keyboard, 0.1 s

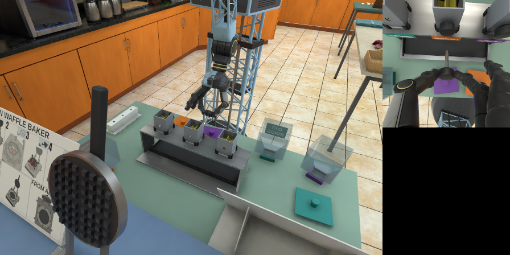R 90 548 833, -18 93 -33, -88 0 48, 30, tips 0 -27 175, 30 95 176, 0 26 177, -30 95 177. Camera 732, 1 61 79, 100 -2 0

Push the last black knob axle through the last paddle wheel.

> d19 s12 k5 j3 x15
